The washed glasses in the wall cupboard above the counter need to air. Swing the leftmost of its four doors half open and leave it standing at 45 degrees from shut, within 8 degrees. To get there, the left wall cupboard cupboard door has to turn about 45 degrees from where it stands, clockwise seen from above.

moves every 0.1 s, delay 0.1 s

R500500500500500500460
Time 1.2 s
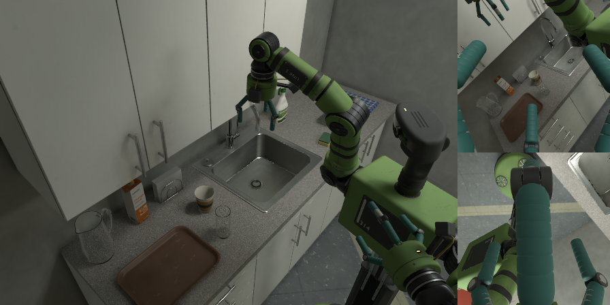C539 R520643463500600500442500582102e573622436 L574640366482507598598504518102e618697306

R492500497501500502460
R479501493502499506460
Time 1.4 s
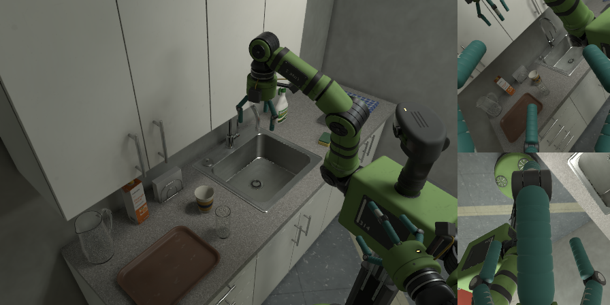C539 R520643463500600500442500582091e573622436 L574640366482507598598504518102e618697306

R462502487504498511461
R448503483505497515500e487507491
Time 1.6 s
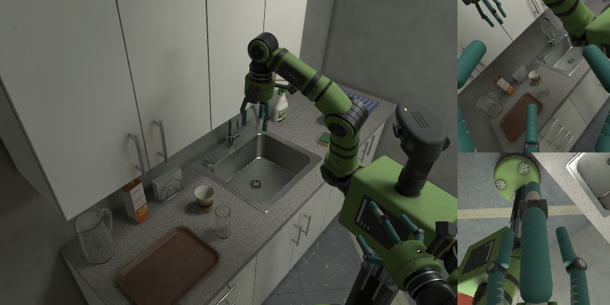C539 R516643462497600501442497581057e572622435 L574640367482507598598504518102e618696306

R439504479506497518500e485508490
R435504478507497519500
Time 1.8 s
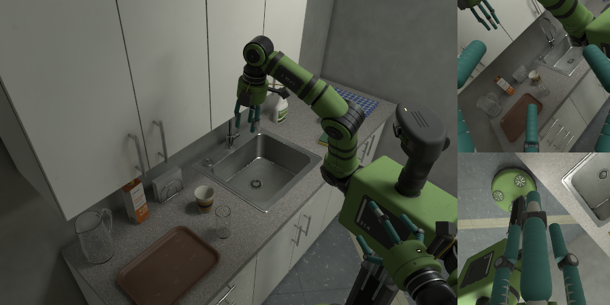C539 R508644460488599505441489580042e570623434 L574640366482507598598504518102e618696306

R434504479507496520500
R434503480507496520500
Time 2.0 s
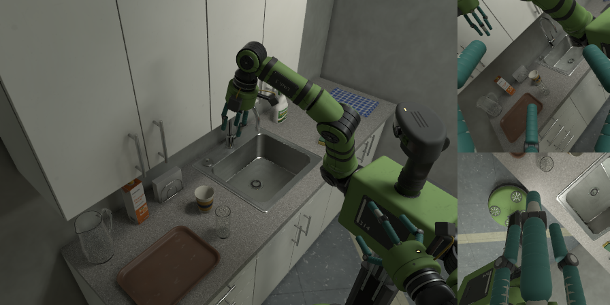C539 R497644456478597508441480579042e567624432 L574640366482507598598504518102e618697306

R433504481507496521500
R433505481507496521500e481513489
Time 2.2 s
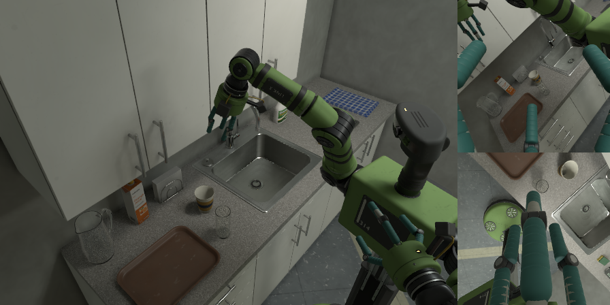C539 R487645453468594512442471576042e564626430 L574640366482507598598504518102e618697306

R433506482507497521500e481513491
R432506483507497520500e479515492
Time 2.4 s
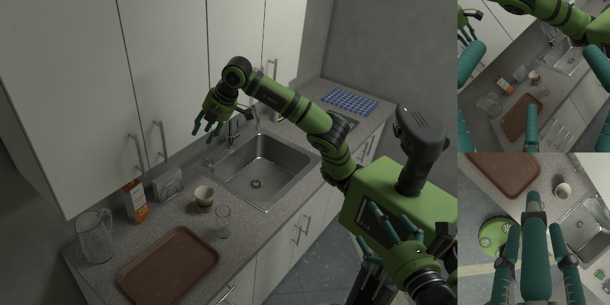C539 R476646450457589515444461574042e560629428 L574640366482507598598504518102e618697306

R432508485507496520500e477517492
R432509488507496520500
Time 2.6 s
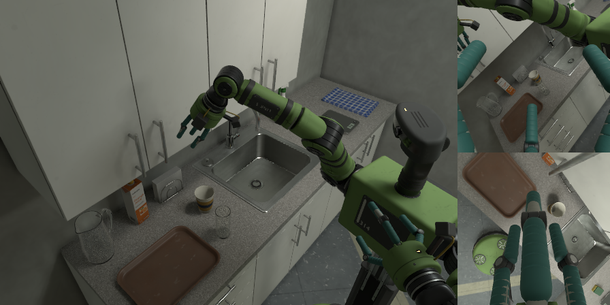C539 R465647448448584517448453571042e557631427 L574640366482507598598504518102e618697306

R438511492506496519500
R447512497505497517500
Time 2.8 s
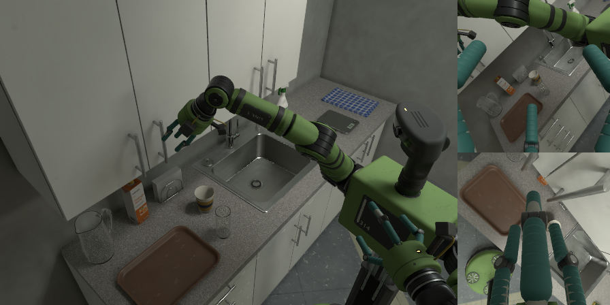C539 R457648446441579519451447569042e553634426 L574640366482507598598504518102e618696306

R462509500504498513500
R479506502
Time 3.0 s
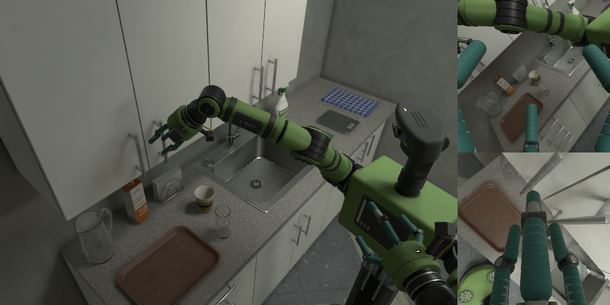C539 R446650445432571520456439566042e549637425 L574640366482507598598504518102e618696306

R491502502
R498500501
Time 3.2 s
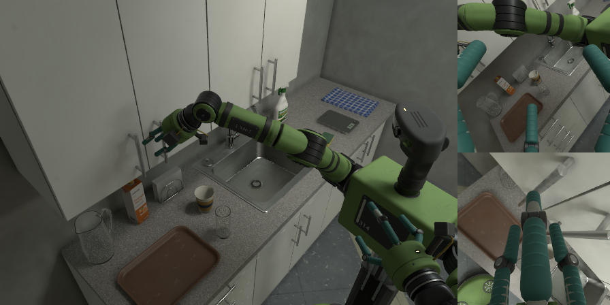C539 R443651446429568521458436564042e548639425 L574640366482507598598504518102e618696306

hold
hold
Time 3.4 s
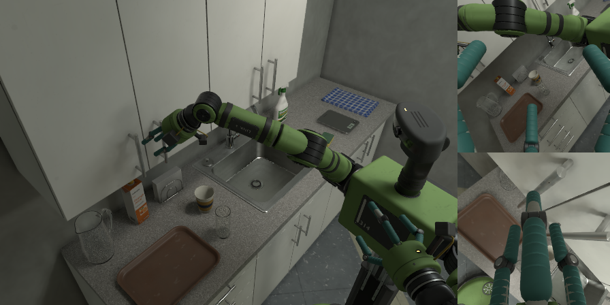C539 R443651446429567521458436564042e548639425 L574640366482507598598504518102e618696306

R488511503
R475522505
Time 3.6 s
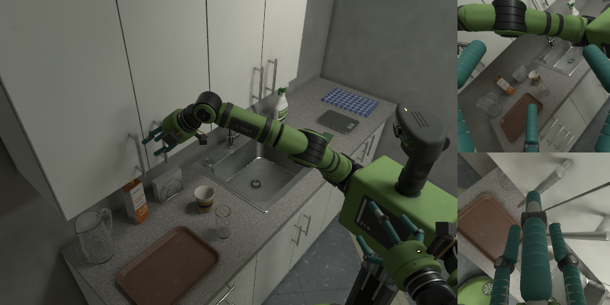C539 R443651446429567521458436564042e548639425 L574640366482507598598504518102e618696306

R464533509
R459536510
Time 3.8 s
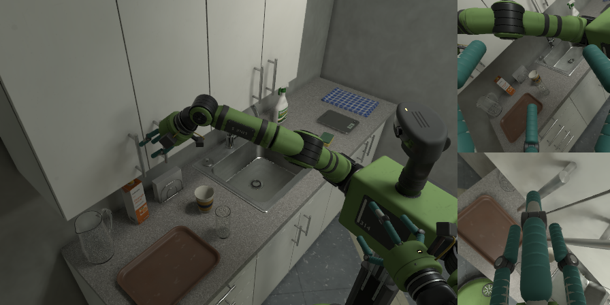C539 R439655447429567521458436564042e545640426 L574640366482507598598504518102e618696306

R465532510
R474523507
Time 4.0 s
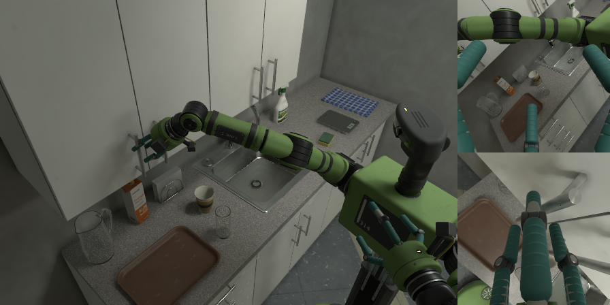C539 R432661449429567521458436564042e540644428 L574640366482507598598504518102e618696306

R487512503
R495505501
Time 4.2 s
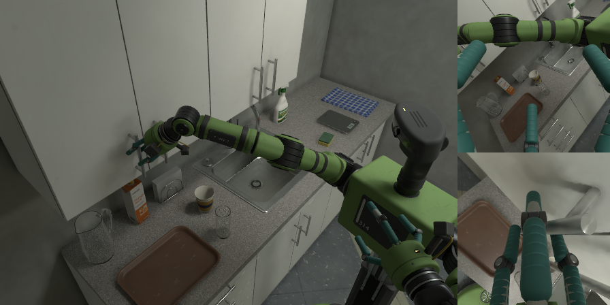C539 R427665450429567521458436564042e536647430 L573640367482507598598504518102e618696306

hold
R500500500500500500460
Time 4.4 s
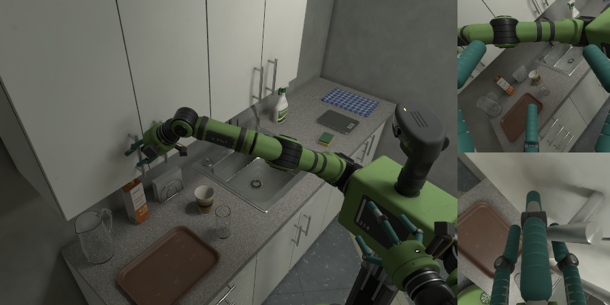C539 R427665450429567521458436564042e534648431 L574640366482507598598504518102e618696306

R500500500500500500460
R499501500500500500460
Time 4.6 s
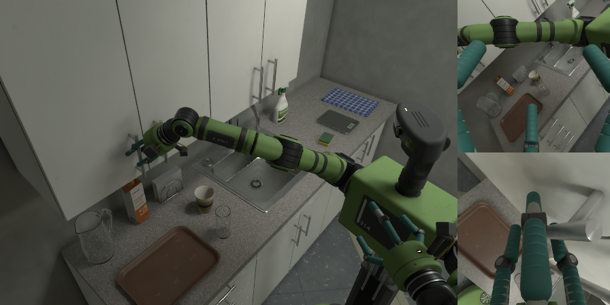C539 R427665450429567521458436564033e534648431 L574640366482507598598504518102e618696306

hold
hold
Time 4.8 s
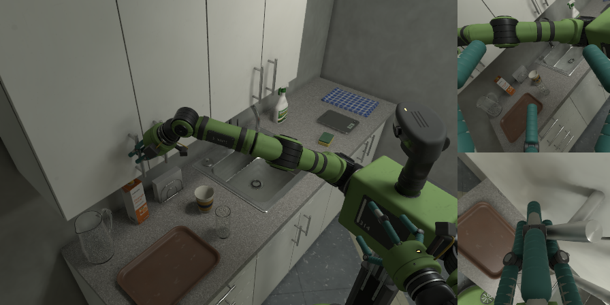C539 R427665450429567521458436564019e534648431 L574640366482507598598504518102e618696306

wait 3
R499501500
hold
hold
R504501493
R510501485
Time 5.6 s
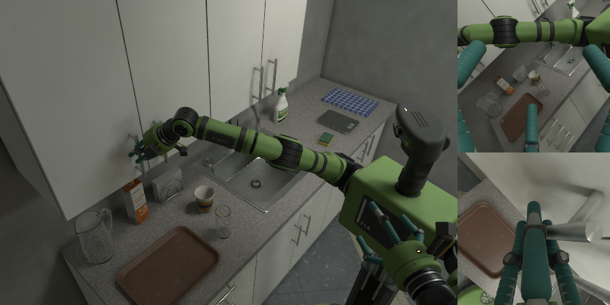C539 R427665450429567521458436564019e534648431 L574640366482507598598504518102e618696306

R519501471
R527501457500500500500
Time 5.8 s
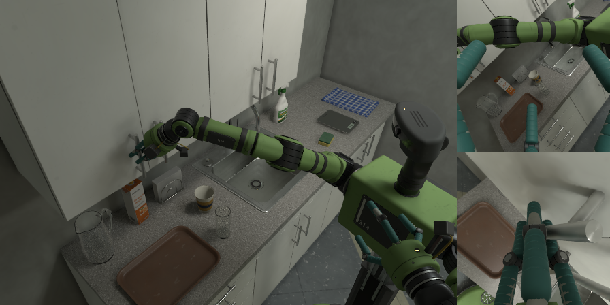C539 R428665449429567521459436565019e535648430 L573640367482507598598504518102e618696306

R532501442500500499500e529500465
R532501432
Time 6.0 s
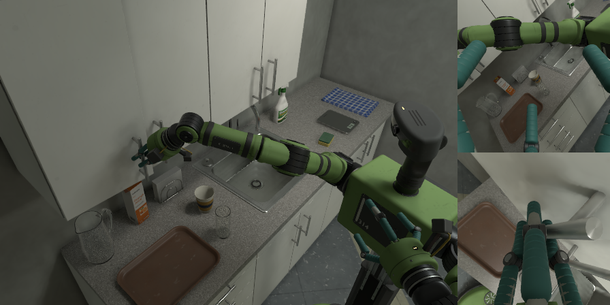C539 R432665443428566523462435566019e539647424 L573640368482507598598504518102e618696306

R526501428501498498500
R519501427
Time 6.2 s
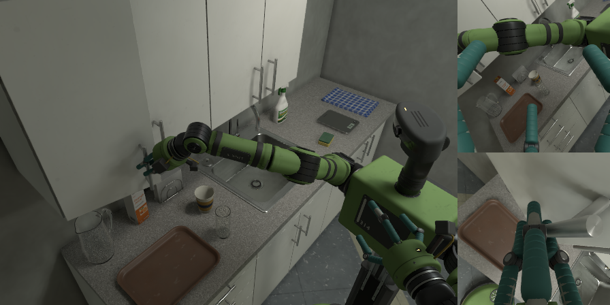C539 R436665436428565524463435566019e544648418 L574640367482507598598504518102e618697306

R512501429501496497500
R506501434
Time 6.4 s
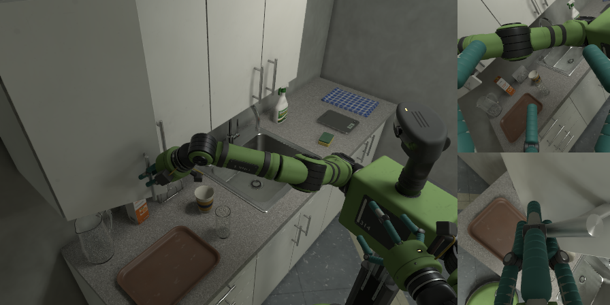C539 R440665423428565525464435567019e546650413 L574640367482507598598504518102e618697306

R501501444500497497500
R498501455
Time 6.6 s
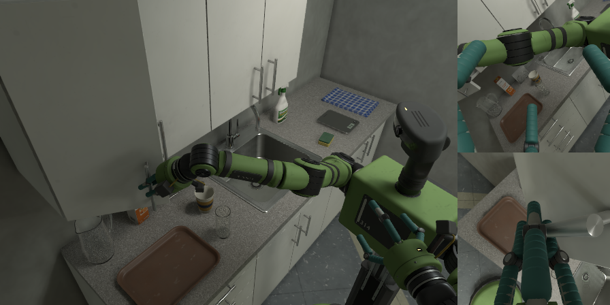C539 R442665413429565526464435567019e546653412 L574639367482507598598504518102e618696306

R497501470
R497501483500495497500
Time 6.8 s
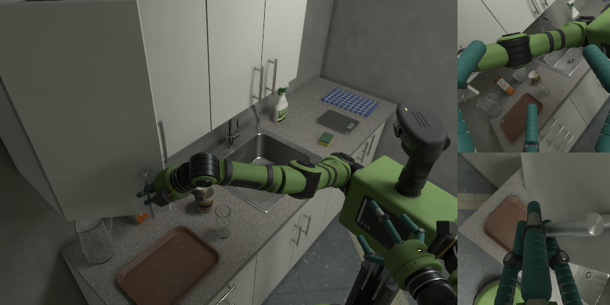C539 R442665408429565526465435567019e543655412 L574639367482507598598504518102e618696306

R497501492
hold
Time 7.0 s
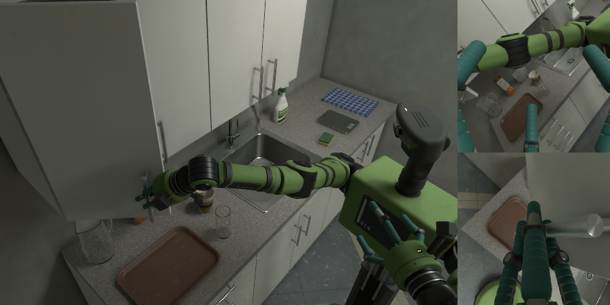C539 R441665404429566525464435567019e541656414 L574640366482507598598504518102e618696306

hold
hold
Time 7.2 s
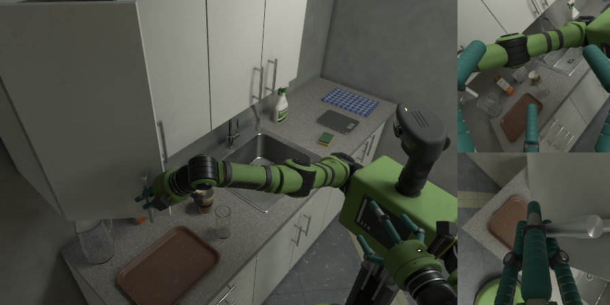C539 R441665404429566525463436567019e541656414 L574640367482507598598504518102e618696306

hold
R498501499500500500500
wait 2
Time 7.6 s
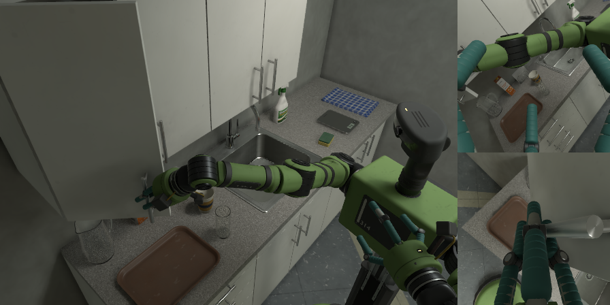C539 R441665404429566525463436567019e541656414 L574640367482507598598504518102e618697306

hold
R499501500
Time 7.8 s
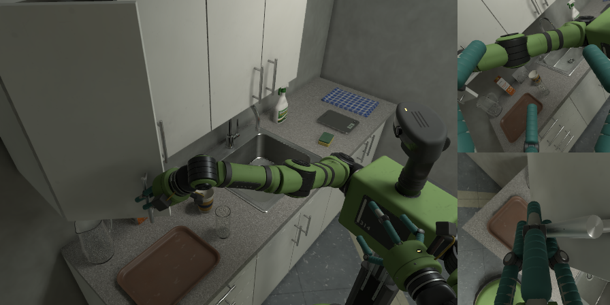C539 R441665404429566525463436567019e541656414 L574640366482507598598504518102e618697306

hold
hold
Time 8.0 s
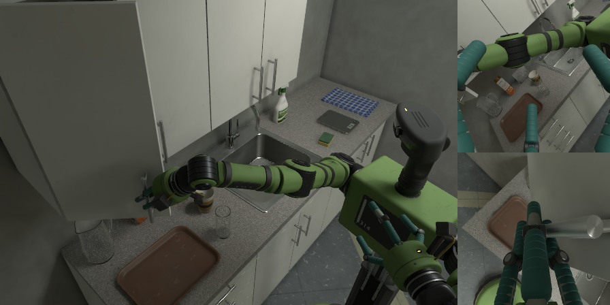C539 R441665404429566525463436567019e541656414 L574640366482507598598504518102e618697306

hold
R499501499500500500518
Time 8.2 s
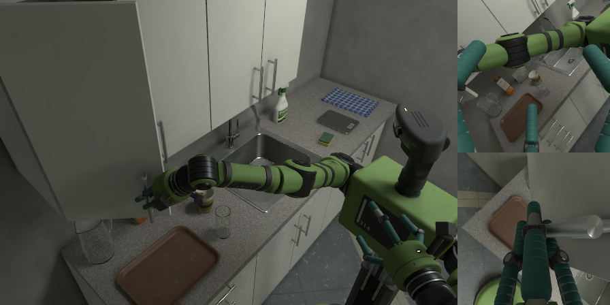C539 R441665404429566525463436567019e541656414 L574640366482507598598504518102e618697306

hold
hold
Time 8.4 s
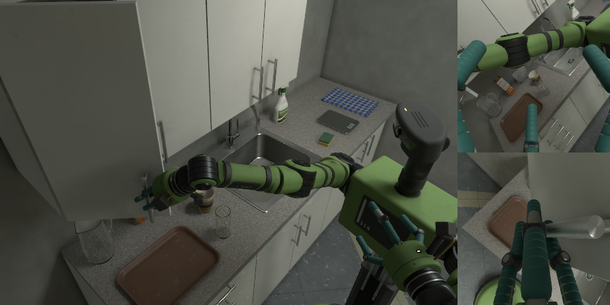C539 R441666404429566524463436567023e541656414 L574640366482507598598504518102e618697306

hold
R502498500
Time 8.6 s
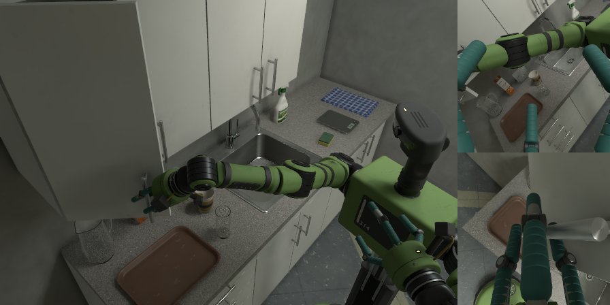C539 R441666404429566524463436567037e541656414 L574640366482507598598504518102e618697306

R511491498500499499500
R523484494500500498500
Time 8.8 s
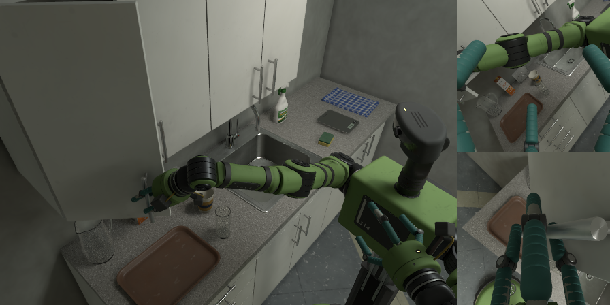C539 R441666404429566525463436567037e541656414 L574640366482507598598504518102e618697306

R536475489499500496500
R545469485498501495540
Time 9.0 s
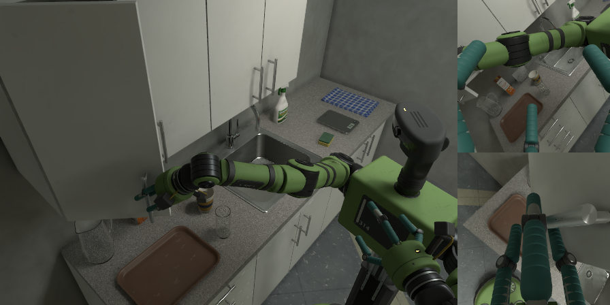C539 R445663403430567524462436567037e543654413 L574640366482507598598504518102e618697306

R545469486498500494540
R538474488498500495540
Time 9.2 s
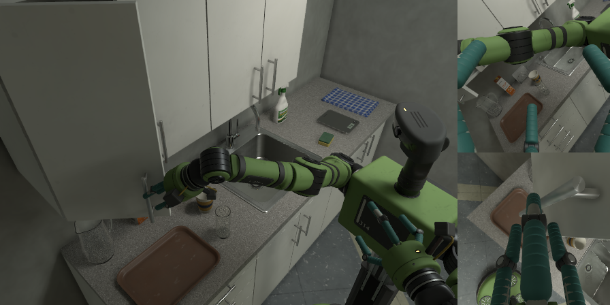C539 R450659401431569524461438567037e547652412 L574640366482507598598504518102e618697306

R524484493499500496540
R511493497499500498540
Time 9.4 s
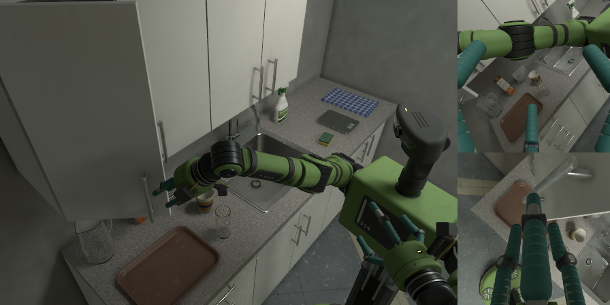C539 R458653398434571523459440568043e549649412 L574640366482507598598504518102e618697306

R502498499500500499540
R500500500500500499527
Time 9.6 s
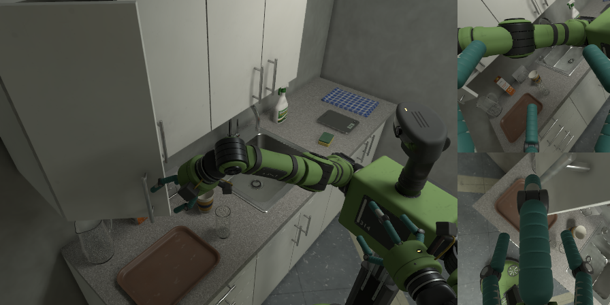C539 R460652398435572523458440569086e550648412 L574640366482507598598504518102e618697306

hold
hold
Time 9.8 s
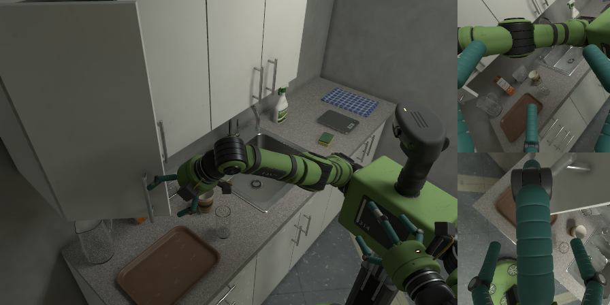C539 R460653398435572523458441568102e550648412 L574640366482507598598504518102e618697306

hold
R500500500
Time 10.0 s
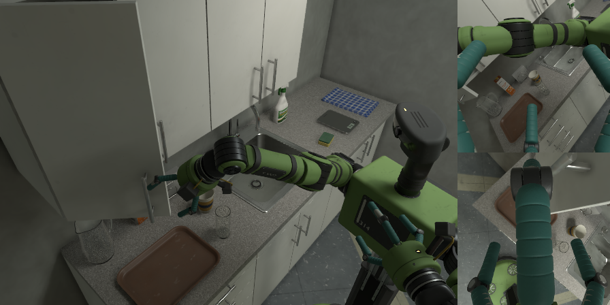C539 R460652398435573523458441568102e550648413 L574640366482507598598504518102e618697306

hold
hold
hold
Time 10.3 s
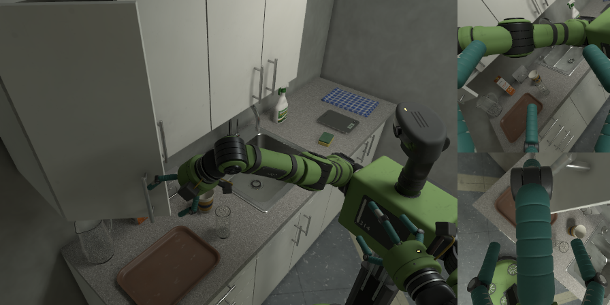C539 R460652398435573523458441568102e550648413 L574640366482507598598504518102e618697306

hold
hold
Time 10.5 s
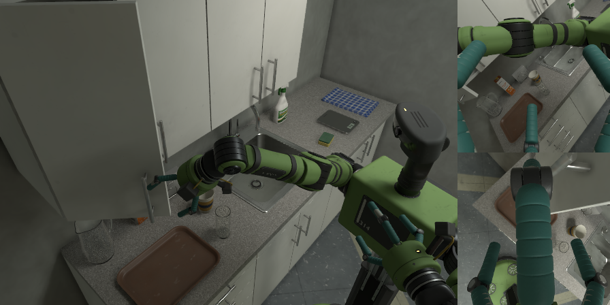C539 R460653398435573523458441568102e550648413 L574640366482507598598504518102e618697306

hold
hold
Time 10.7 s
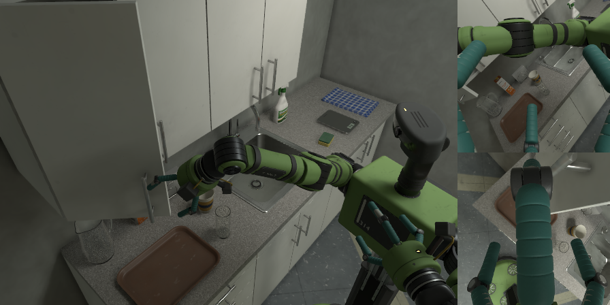C539 R460652398435573523458441568102e550648413 L574640366482507598598504518102e618697306

hold
hold
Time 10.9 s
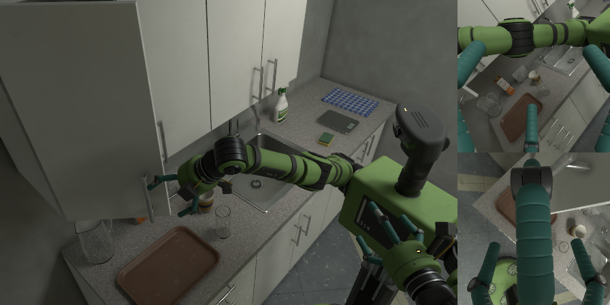C539 R460652398435573523458441568102e550648413 L574640366482507598598504518102e618697306

hold
hold
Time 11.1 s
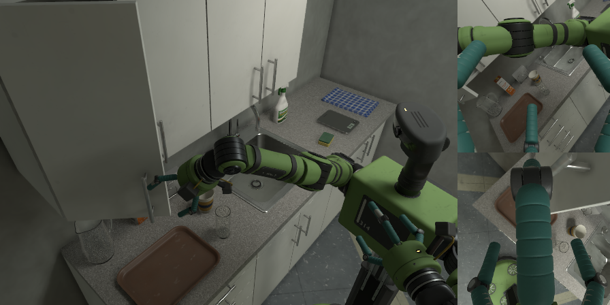C539 R460652398435573523458441568102e550648413 L574640366482507598598504518102e618697306

done
